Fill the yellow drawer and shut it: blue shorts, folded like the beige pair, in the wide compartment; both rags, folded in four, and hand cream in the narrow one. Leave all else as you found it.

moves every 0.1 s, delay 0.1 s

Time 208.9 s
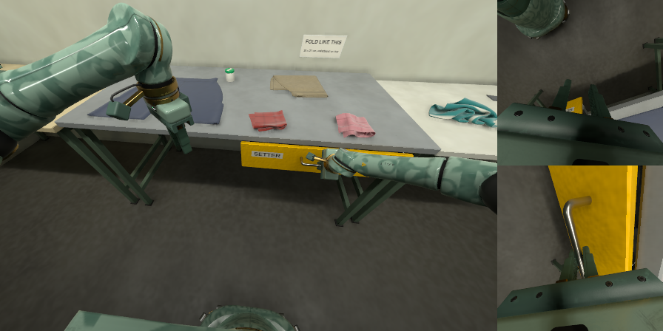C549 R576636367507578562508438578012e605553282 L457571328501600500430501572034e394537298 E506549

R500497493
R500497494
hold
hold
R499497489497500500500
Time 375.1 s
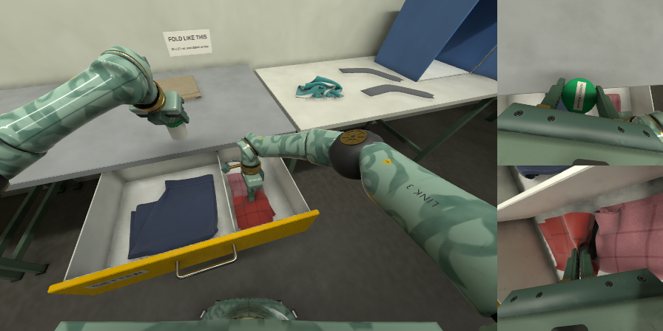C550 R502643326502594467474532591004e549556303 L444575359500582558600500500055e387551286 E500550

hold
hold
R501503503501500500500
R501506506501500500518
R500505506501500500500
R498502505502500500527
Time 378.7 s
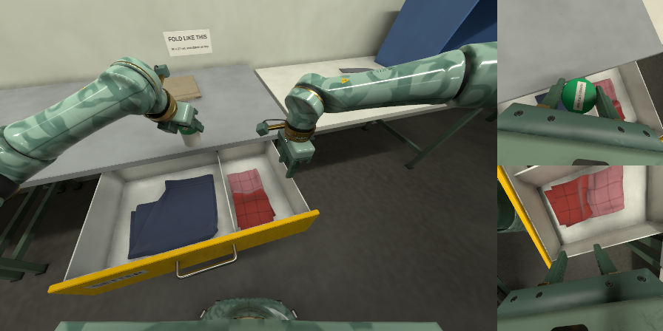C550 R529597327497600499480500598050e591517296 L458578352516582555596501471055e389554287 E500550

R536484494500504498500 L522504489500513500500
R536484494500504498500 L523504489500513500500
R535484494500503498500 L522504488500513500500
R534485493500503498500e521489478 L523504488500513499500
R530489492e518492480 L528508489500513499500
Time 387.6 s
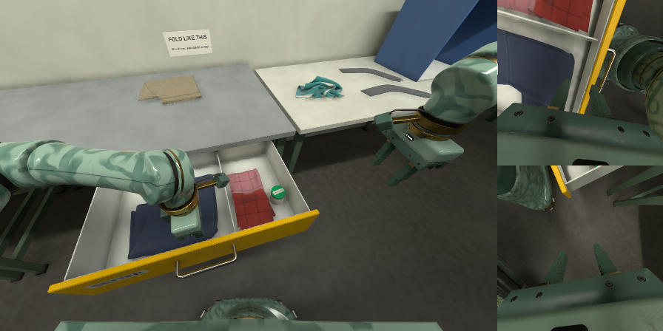C550 R580581310500600500489500599050e629519258 L467605287501600501527501404037e394551291 E500550

L500500500
B494498500
B480494500
B467491500
B461489501
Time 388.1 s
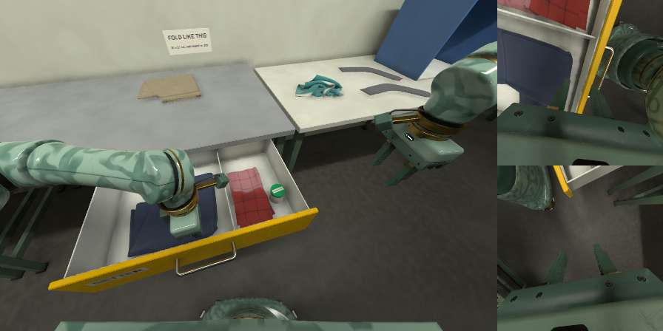C550 R581581310500600499489501599050e629519256 L466605287500600500527500404037e394550290 E500550

B463489500
B474492500
hold
hold
hold
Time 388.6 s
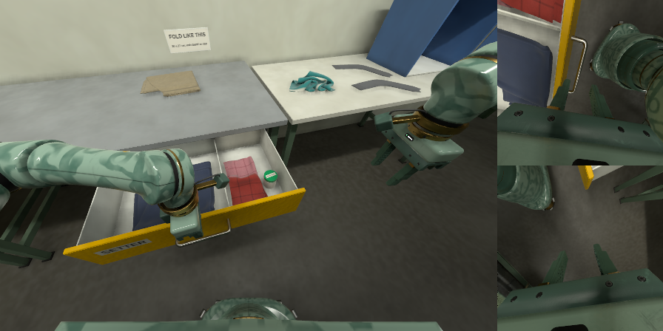C550 R580581311500600500489500599050e629519259 L466605288500600501527501404037e394551292 E500550

hold
hold
hold
hold
hold
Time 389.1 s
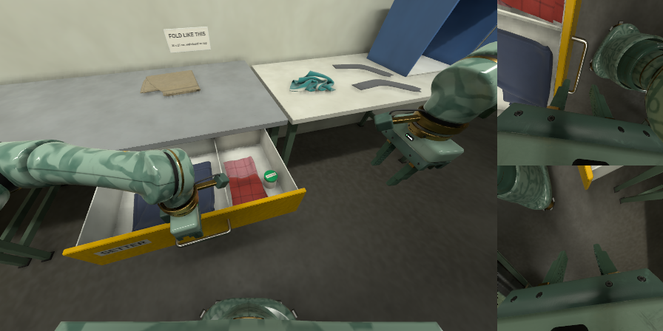C550 R580581310500600500489500599050e629519258 L466605287500600500527500404037e394551291 E500550

hold
L500511499501500500497
L499523498502500501494
L499527497503500501500
L499526497504500501497
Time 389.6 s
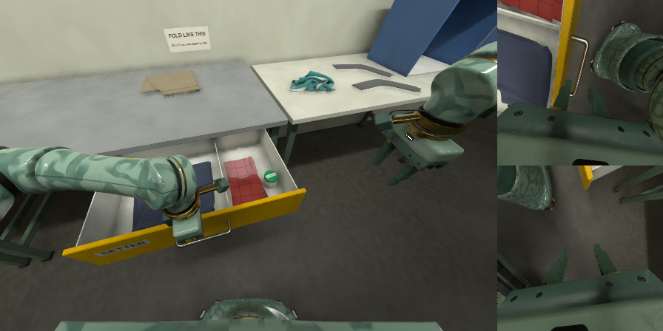C550 R580581310500600500489500599050e629519258 L466610287499600501527502404031e394554291 E500550

L499526497503500501500
L498525498503500501500
L499521499
L499516500502500500500
L499513500
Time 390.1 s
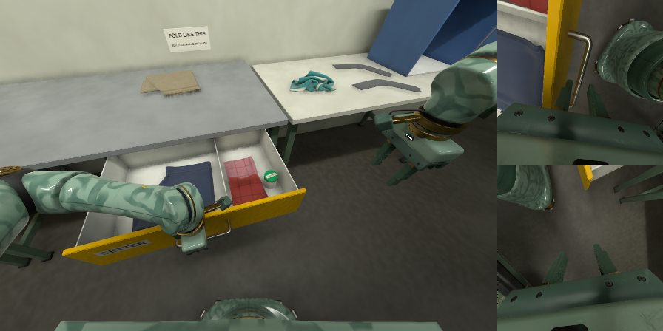C550 R580581310500600500489500599050e629519258 L466623286498600506527507404028e395564287 E500550

L499513500501500500500
L499513501501500501500
L499513501
L500513500501500500500
L500512500
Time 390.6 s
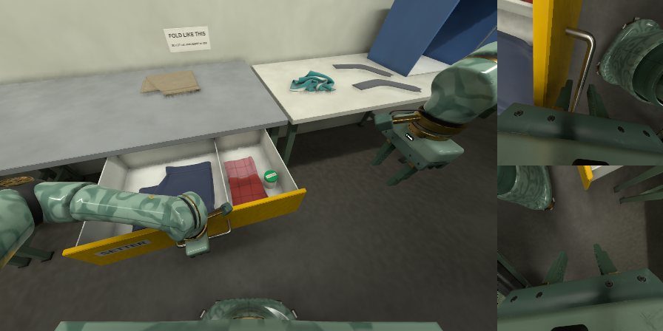C550 R580581310500600500489500599050e629519258 L466631287497600508527509404028e395569285 E500550

L500507500501500500500
hold
hold
hold
L499500500500500500494
hold
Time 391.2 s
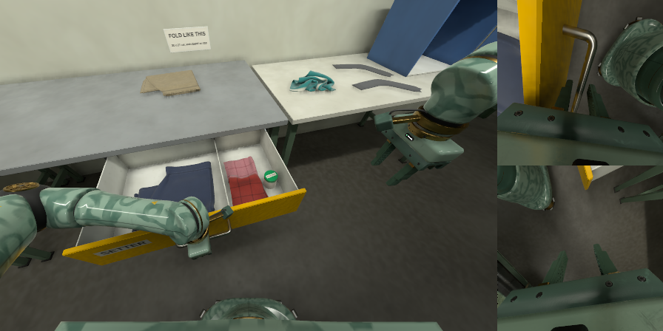C550 R580581310500600500489500599050e629519258 L466634287497600509527510404028e395571284 E500550

L500500499500500500494
hold
L500499500500500500494
L500499500
L500499499500500500496
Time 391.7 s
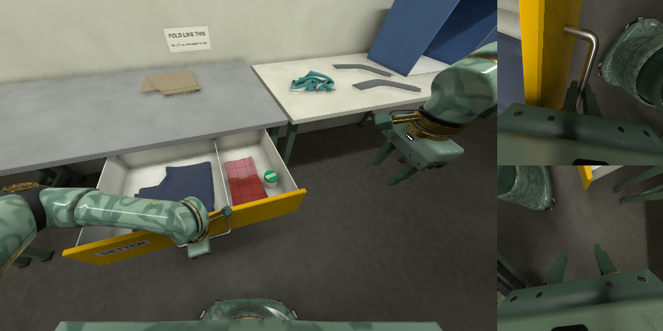C550 R580581310500600500489500599050e629519258 L466634287497600509527510404012e395571284 E500550

hold
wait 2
L500499501
L500499503501499500500
L499499507502499500500
L497499511503499500500
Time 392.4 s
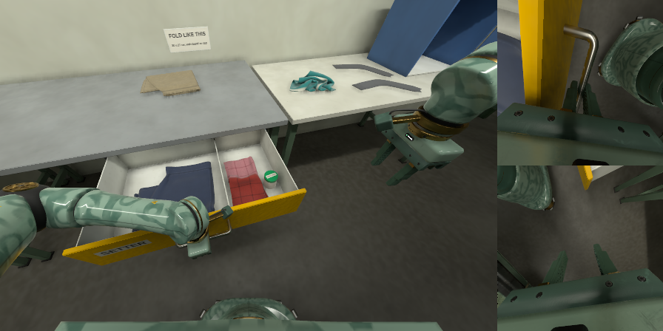C550 R580581310500600500489500599050e629519258 L466634288497599510527510404012e395571284 E500550

L496499515504499501500
L495499518505499502500
L494499522506499502500
L493499524506499502500
L492499527507499502500
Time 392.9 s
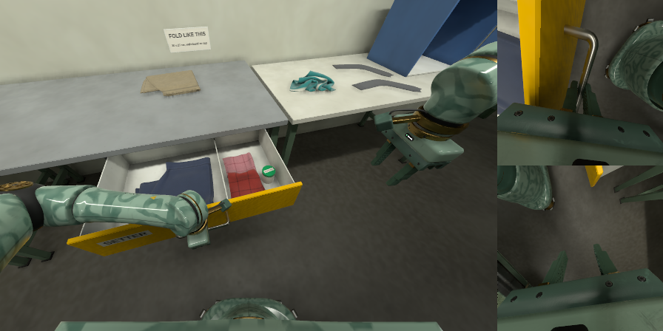C550 R580581310500600500489500599050e629519258 L463634296496599517526517405012e394570284 E500550

L492499528507499502500e498500498
L491499530507499502500
L491499530507499502500
L490499530508499503500
L490499529508499503500
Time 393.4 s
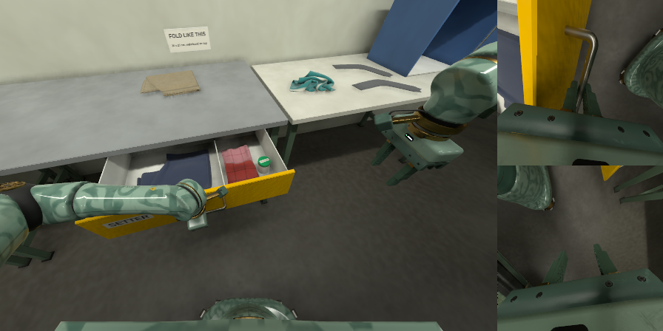C550 R580581311500600500489500599050e629519258 L460634310493596528526529408012e393570283 E500550

L490499529508499503500
L490499530507499502500
L490499530507499502500
L489499529507499503500
L490499528507499503500
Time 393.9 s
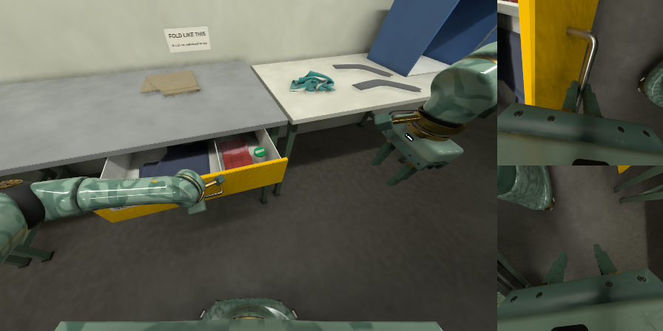C550 R580581310500600500489500599050e629519258 L456634325490591540524541412012e393569284 E500550

L489499528508499503500
L489499528508499502500
L489499528507499502500
L489499529507499503500
L489499528507499503500
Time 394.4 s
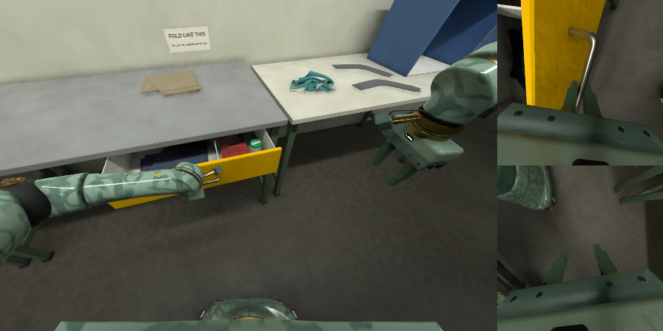C550 R580581311500600500489500599050e629519258 L451634340487585551523552418012e394568285 E500550

L489499528507499503500
L489499527507499503500
L489499525506499502500
L490500522504499501500
L491500518
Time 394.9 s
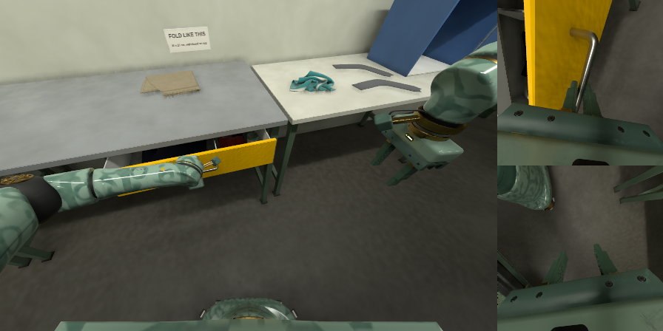C550 R580581310500600500489500599050e629519258 L448633354484579560521562424012e396568287 E500550

L492500514
L493500511
L493500509
L494500506
hold
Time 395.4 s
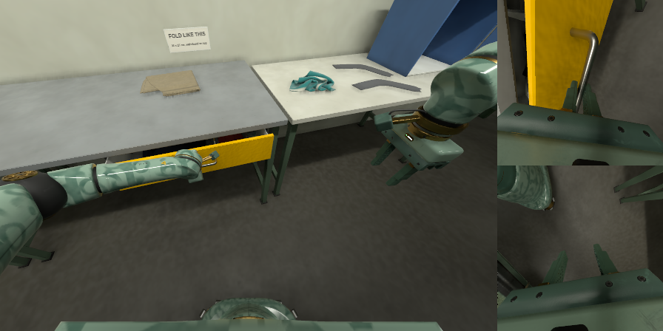C550 R580581310500600500489500599050e629519258 L446633361484578560521562425012e398568288 E500550

hold
L496500500
hold
L496500502
L495500504
L495500505
L495500505
L495500505
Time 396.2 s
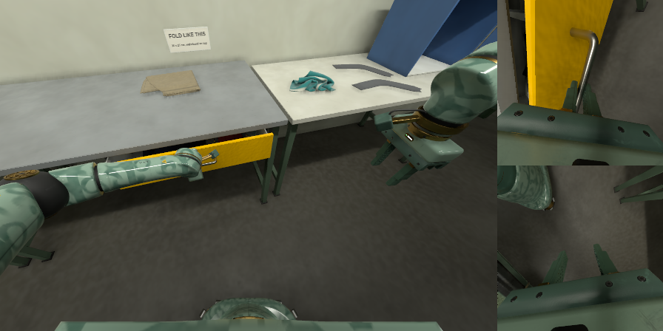C550 R580581310500600500489500599050e629519258 L446633362484578560521562425012e398568289 E500550

L495500506
L495500506
L495500506
L496500505
L496500505
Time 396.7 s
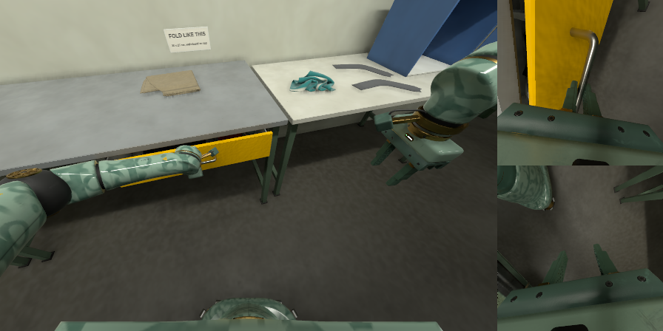C550 R580581310500600500489500599050e629519258 L445633365484578560521562425012e399567289 E500550

L496500506
L496500506
L496500506
L496500505
L496500505
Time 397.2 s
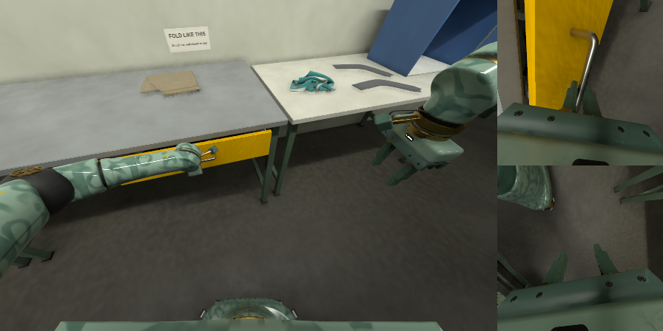C550 R580581310500600500489500599050e629519258 L444633368484578560521563425012e400567290 E500550

L496500506
L496500506
L496500505
L496500505
L496501506
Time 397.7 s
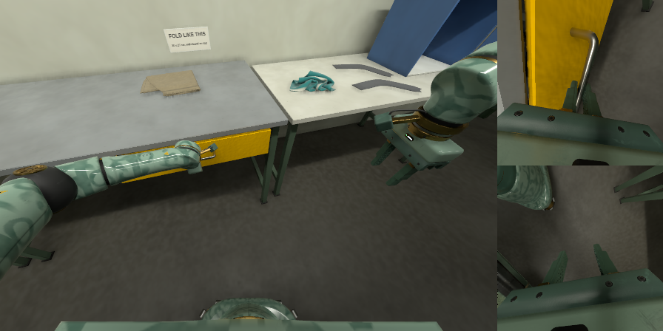C550 R580581310500600500489500599050e629519258 L444633370484578560521563425012e401567291 E500550

L496501506
L496501505
L496501506
L496501506
L500500500500500500500
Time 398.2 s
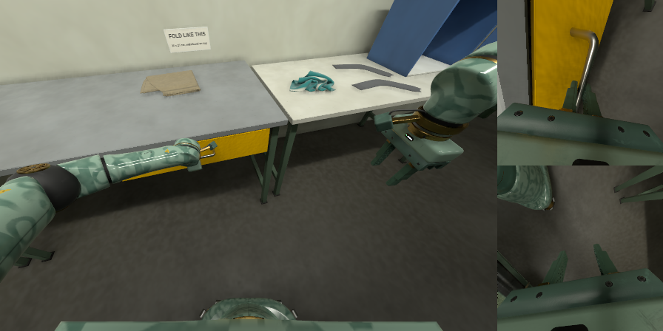C550 R580581311500600500489500599050e629519258 L443633373484578560521563425012e403567292 E500550

L499500500
hold
hold
hold
hold
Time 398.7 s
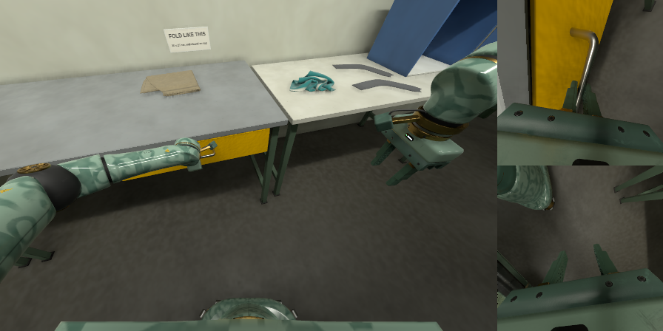C550 R580581310500600500489500599050e629519258 L443633373484578560521562425012e403566292 E500550

L499500500500500500516
L498500500
L498500500501499500500
L500500499
L501500499500500500500
hold
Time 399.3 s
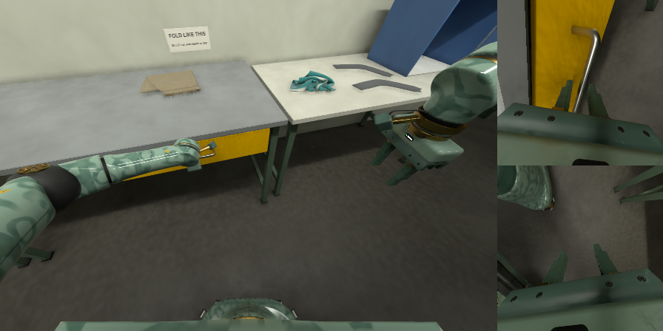C550 R580581310500600500489500599050e629519258 L442633373483578561522563426028e403567291 E500550

hold
L501497498
L501493495
L501490493
L502490493
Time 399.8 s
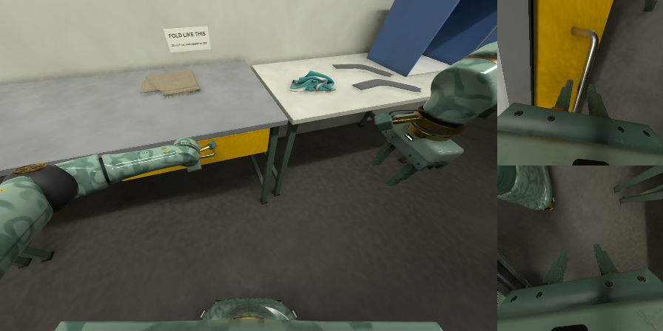C550 R580581310500600500489500599050e629519258 L443632372483578561522563425028e402566291 E500550

L503487490
L504482486
L505478484
L505477483500500500513
L500477480497498499500
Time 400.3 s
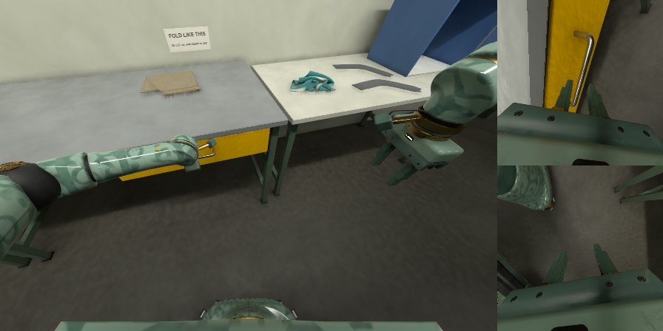C550 R580581310500600500489500599050e629519258 L445623365483578561521563425028e397563290 E500550

L492476474493496496513
L488474470490495494500
L487474469489494493512
L487474470489494493500
L487475469489494494513
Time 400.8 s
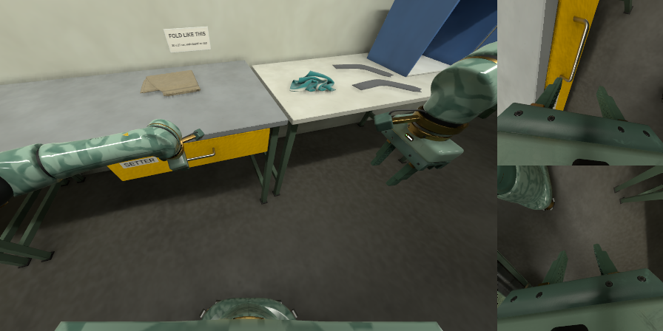C550 R580581310500600500489500599050e629519258 L440610350487587548532549419066e387555285 E500550

L486474469489494494500
L486473469489494493513
L487473469489494493500
L487474469488494494513
L487474468488494494500
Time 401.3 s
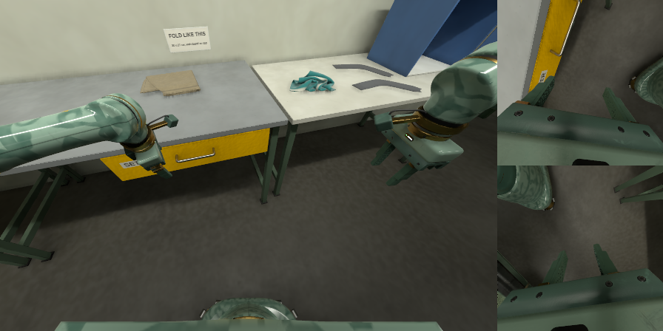C550 R580581310500600500489500599050e629519258 L432596333494595529546529416104e377545277 E500550

L488473469489494493500
L491479477492495495500
L496491489
hold
L500500500499500500500
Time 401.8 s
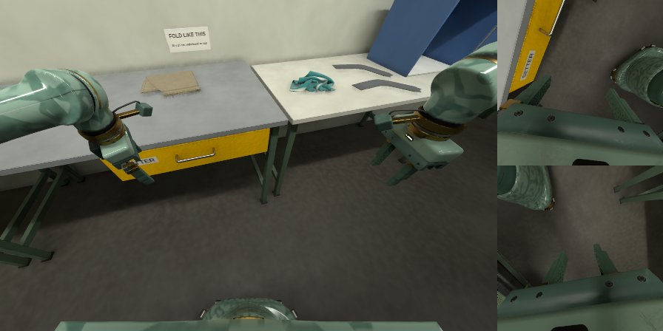C550 R580581310500600500489500599050e629519258 L428586322499599516554514417104e371538269 E500550

hold
hold
hold
hold
hold
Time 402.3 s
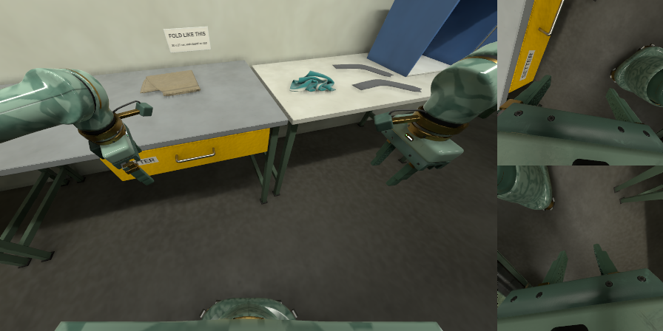C550 R580581310500600500489500599050e629519258 L428586322499599515554513417104e371538269 E500550

hold
hold
hold
hold
hold
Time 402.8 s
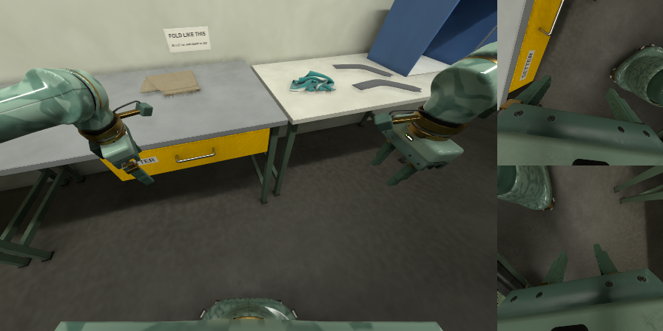C550 R580581310500600500489500599050e629519258 L428586322499599515554513417104e371538269 E500550

done
